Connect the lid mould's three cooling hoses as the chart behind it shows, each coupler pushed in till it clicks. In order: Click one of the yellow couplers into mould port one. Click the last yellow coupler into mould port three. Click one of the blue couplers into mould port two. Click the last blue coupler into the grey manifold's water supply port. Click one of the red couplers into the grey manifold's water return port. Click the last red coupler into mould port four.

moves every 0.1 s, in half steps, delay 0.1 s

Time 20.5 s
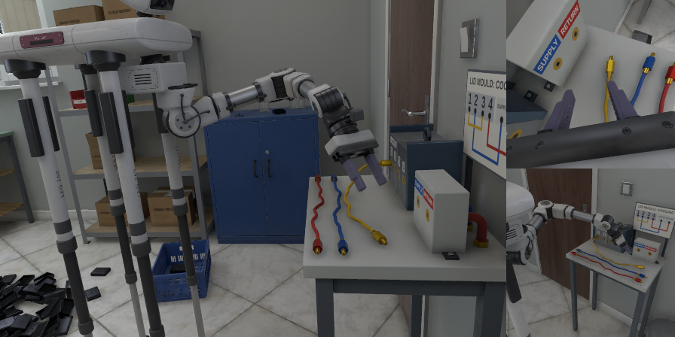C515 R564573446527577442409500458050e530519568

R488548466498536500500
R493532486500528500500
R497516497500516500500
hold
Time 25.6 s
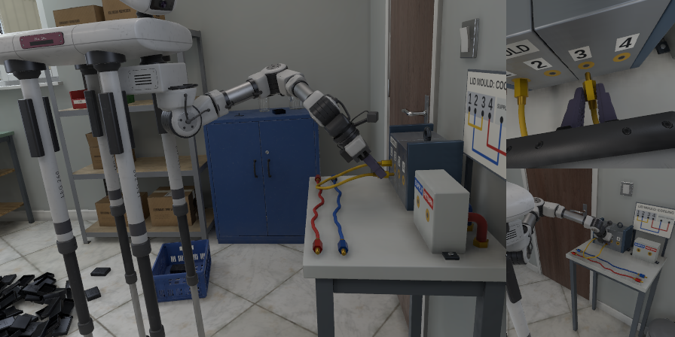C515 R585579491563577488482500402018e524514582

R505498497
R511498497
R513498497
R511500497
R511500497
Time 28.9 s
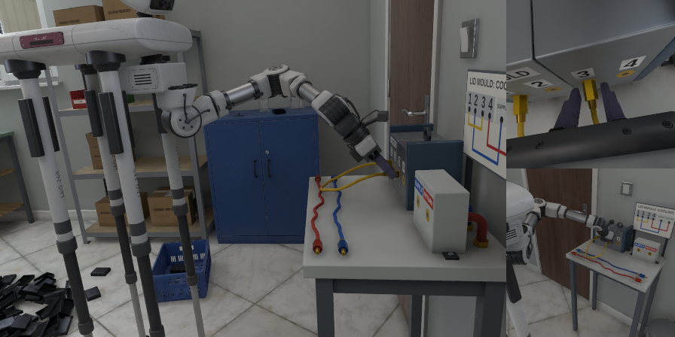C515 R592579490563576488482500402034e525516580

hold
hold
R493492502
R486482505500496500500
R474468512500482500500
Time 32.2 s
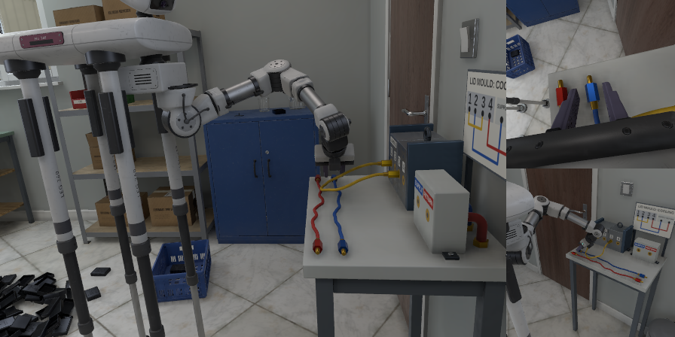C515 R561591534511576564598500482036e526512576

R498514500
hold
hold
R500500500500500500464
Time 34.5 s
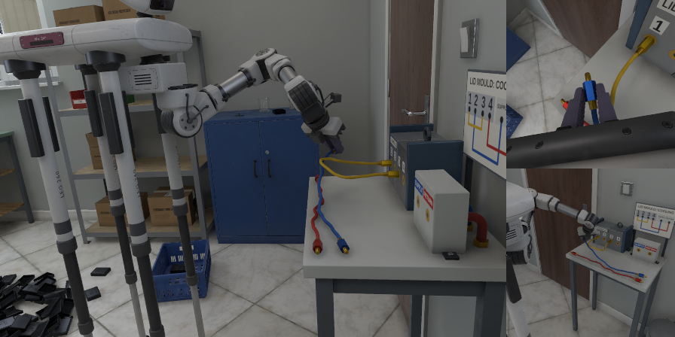C515 R564567524549577541564500423018e517502586

R559498444498552500500e508528508
R557504444500552500500e514550512
R554514445500552500500
R551526451499552498500
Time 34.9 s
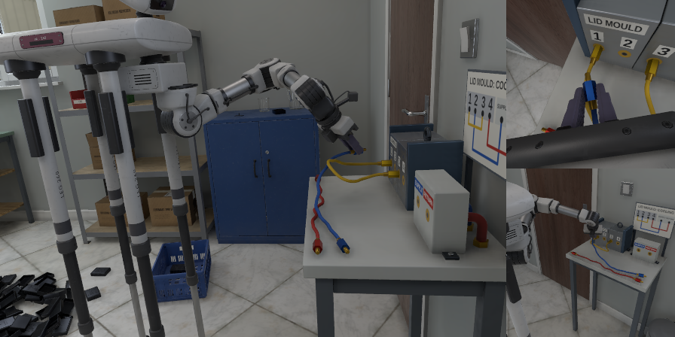C515 R576567513560577520531501405018e520510588

R538542464499552498500
R522554477498552500500
R520546486498546500500
R525530492498536500500
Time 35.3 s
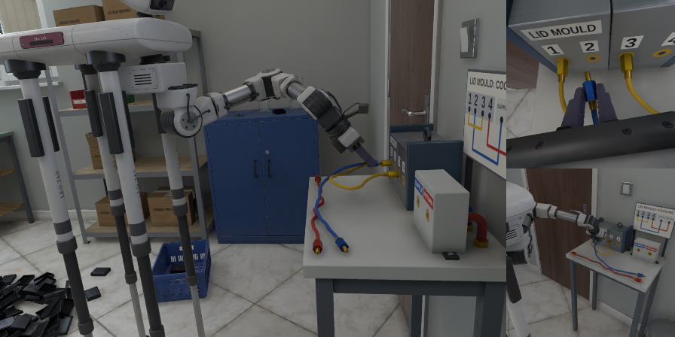C515 R584576506564577497495500400018e520518592

R522514493500520500500
R515504496
R507500498
hold
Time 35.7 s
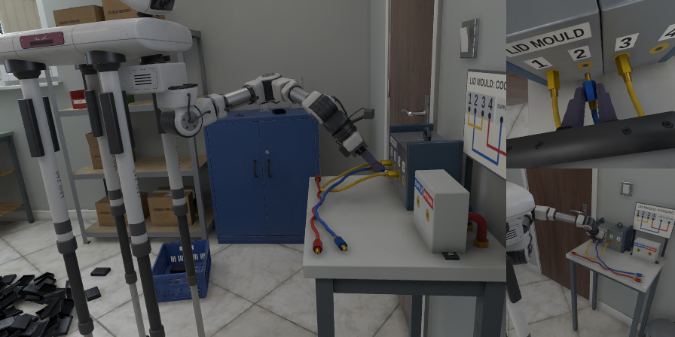C515 R588579505563576489482500402018e519522595

R500500500
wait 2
R507500498
R513498497
R513500497
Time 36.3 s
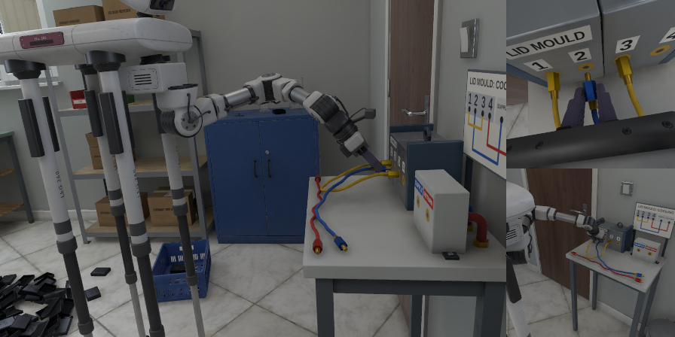C515 R589579504563576489482500402018e519522595

R511500498
R511500498
R511500498
R511500498
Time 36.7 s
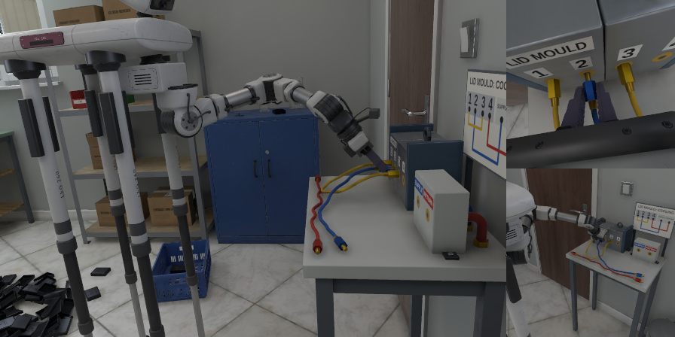C515 R591579504563577489483500402018e520522594

R511500497
R511500498
R509500498
hold
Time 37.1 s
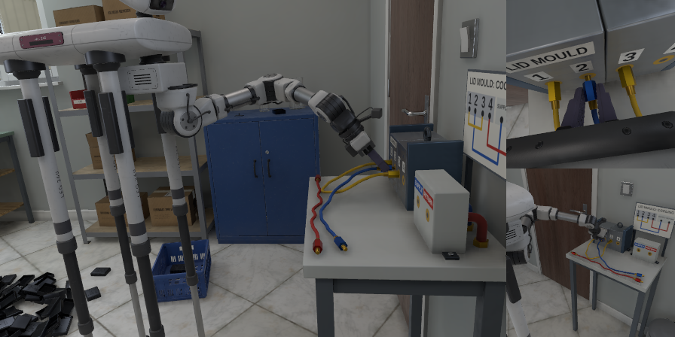C515 R592579504563577489483500402018e521522593

hold
R515500497
R526500496
R530500495
R534500494
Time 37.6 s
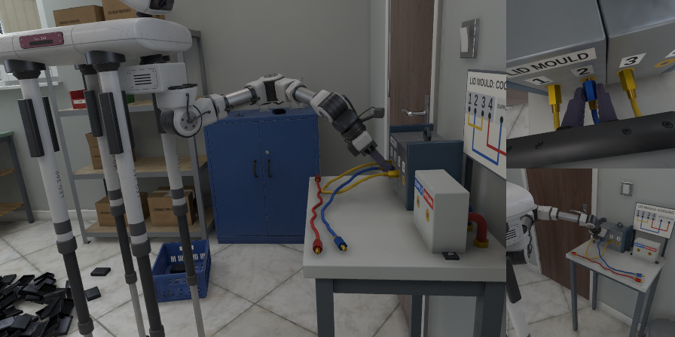C515 R593579504562578489483500402018e521523592

hold
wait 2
R526500496
R519500496
R511500498
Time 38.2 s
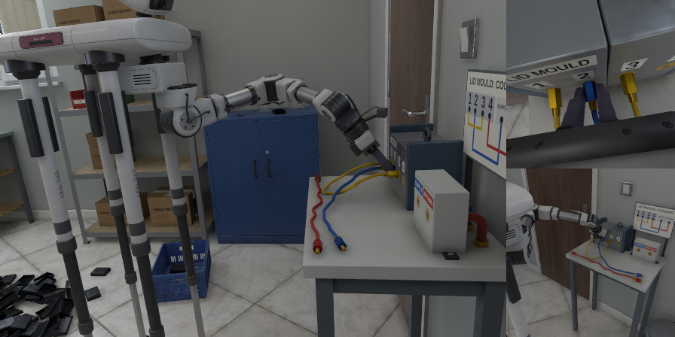C515 R595579503561578490483500402018e522523591

R502500499
R498500500
R496500501
hold
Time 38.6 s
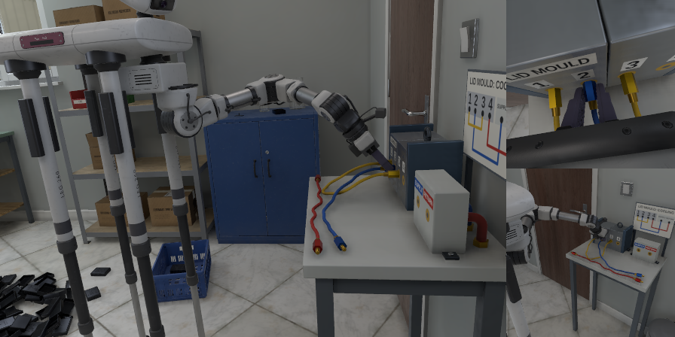C515 R595579503563577489483500402018e521523592

hold
R498500500500500500516
hold
hold
R498498500
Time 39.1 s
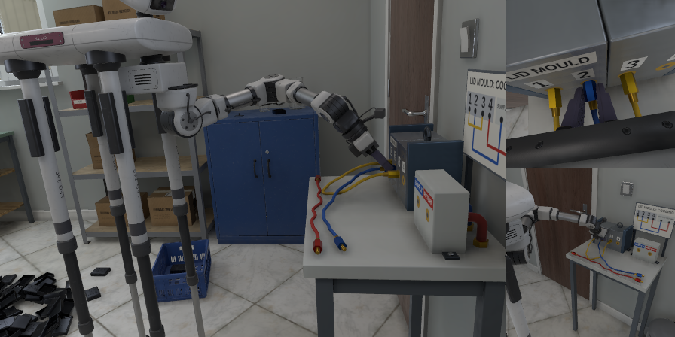C515 R595579504564576489482500402018e521523592

R500498500
hold
hold
hold
R491488502
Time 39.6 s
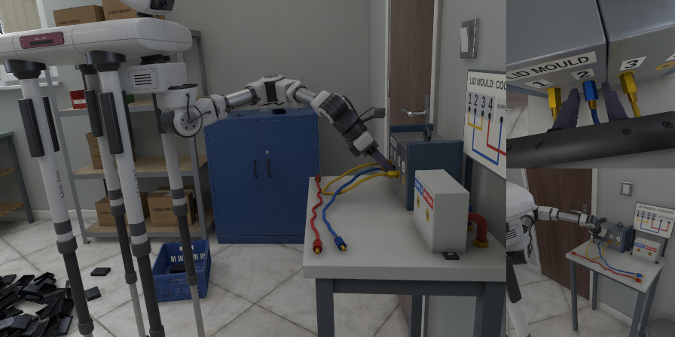C515 R594579503564576489482500402034e521523592

R479476501500502500500
R456462487500514500500
R438456466500526502503
R430462440500536500500e491472504
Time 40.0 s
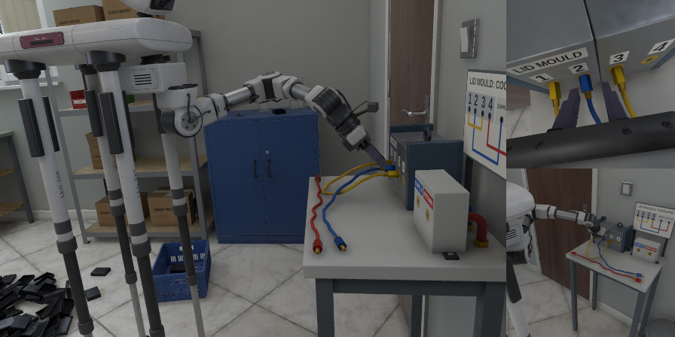C515 R588573502563576485476500403034e520520594

R429478419500540500506
R430490407500542500500
R433492403500544502511
R435494404500544500500
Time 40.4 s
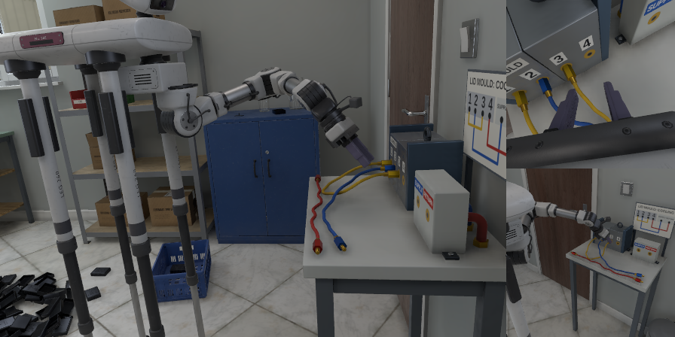C515 R574569485556576468450500414045e520517592

R435496402500544500505
R435500402500544502500
R435502402500542502500
R435506404498542500500
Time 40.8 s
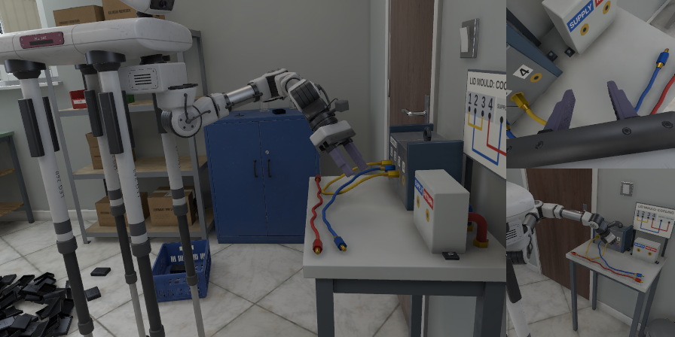C515 R560568464542577452425500434050e525518583

R437512404498542500500
R438522407500544500500e524518436
R439534411500544500500
R452546428498542500500
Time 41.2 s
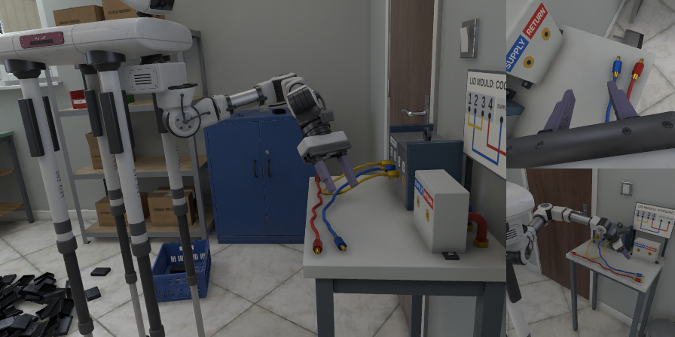C515 R547571444526577441408500460050e530522570

R465554448498540500500
R480548471500536500500
R491532487500530500500
R497516497500518500500
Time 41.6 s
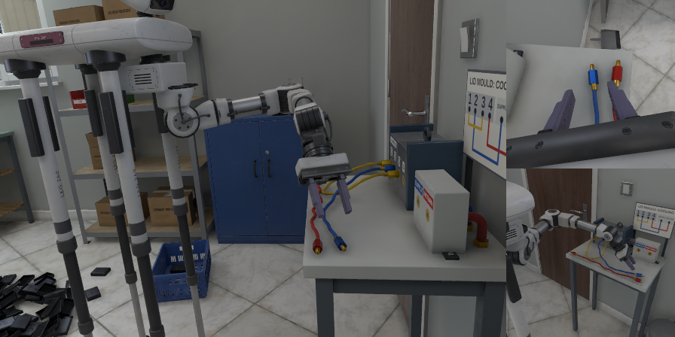C515 R540581434509577437401500487050e533530562

hold
hold
hold
R502506492500500502495
R502516482500500500490
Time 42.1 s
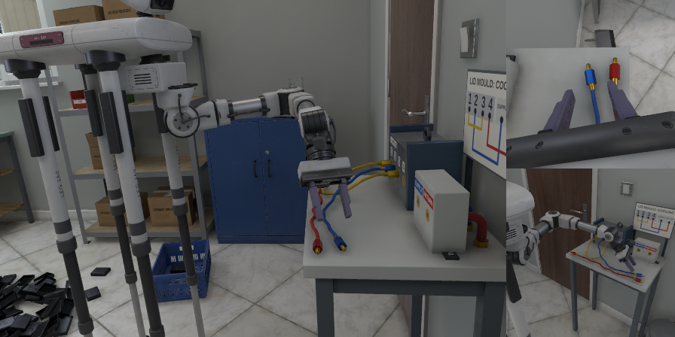C515 R540583434505577436400500492050e533533562

R501528469
R502534466500500500486
R503536470
R503532478500502500500
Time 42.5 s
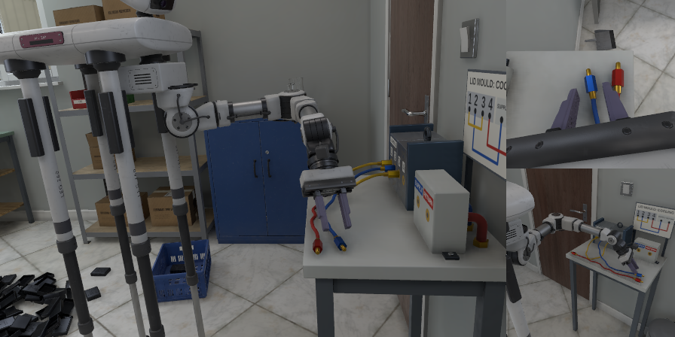C515 R540588429505577436400500493036e534536556

R501524486
R501516494
R500508498
hold
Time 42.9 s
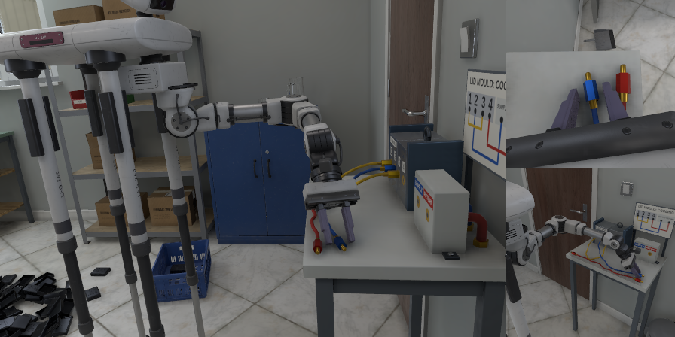C515 R541593426504577436400500494036e535539553

hold
R500500500500500500464
hold
hold
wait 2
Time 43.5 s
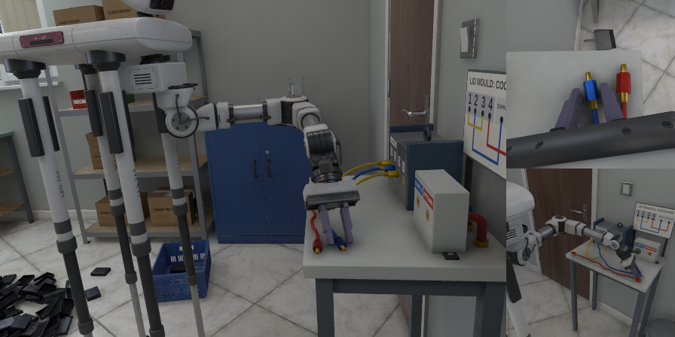C515 R541593425504577436400500493022e535539553

hold
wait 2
R500492500
R500484500500496500500
R504470501500484500500
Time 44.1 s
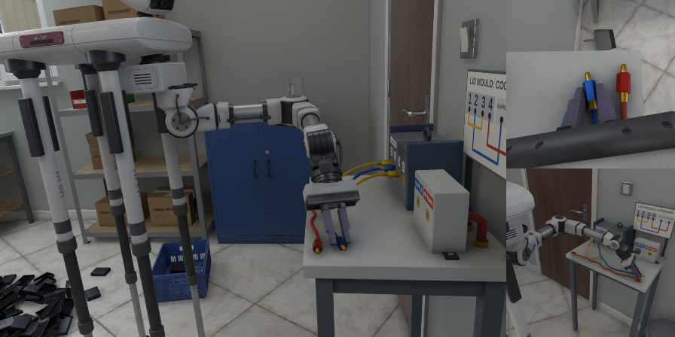C515 R541593425504577436400500493018e535539553

R508458502500472500500
R517452506500460500500
R524454510500454500500
R537464517500452500500
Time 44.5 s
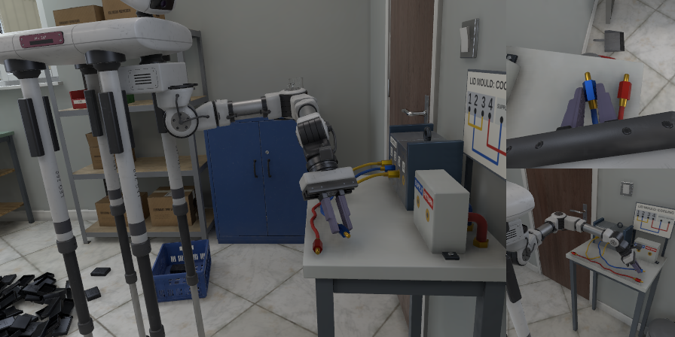C515 R543585426516577438403500475018e534532552

R544474523500450500500
R551484527500450500500
R553492527500450500500
R555498528500450500500
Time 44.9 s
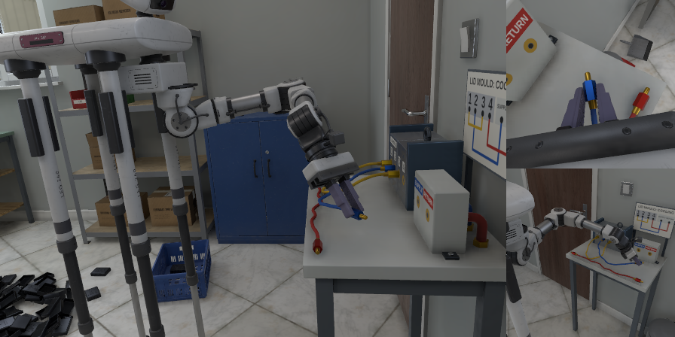C515 R551579431536577447418500443018e534527551

R553500529500450498500
R551502527502452499500e498488473
R553502527502452500500e498490473
R552500523500450500500e498494465
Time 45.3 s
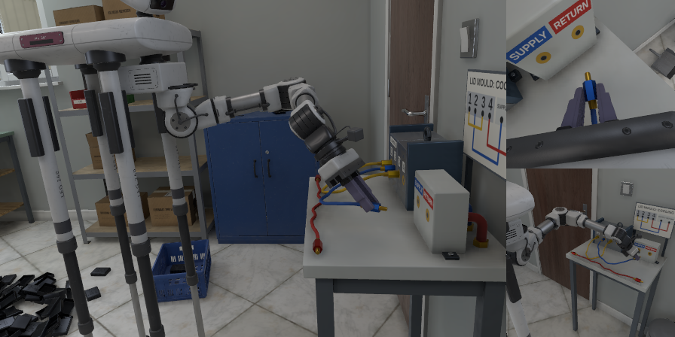C515 R563579437553577463443500418018e534525548

R549500518500452500500
R543500510500458498500
R534500506500466498500
R522500501500480500500
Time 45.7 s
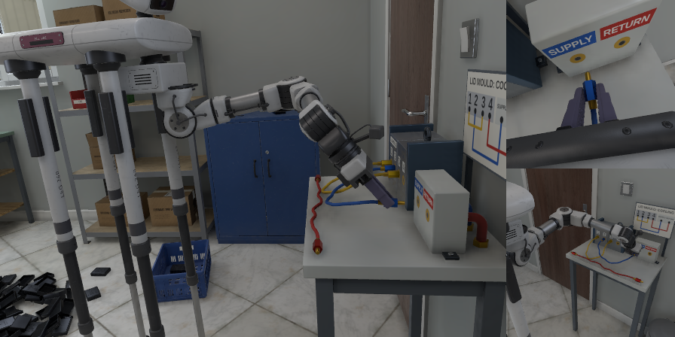C515 R573579440562577483474500404018e533524540

R513500499
R506500499
hold
hold
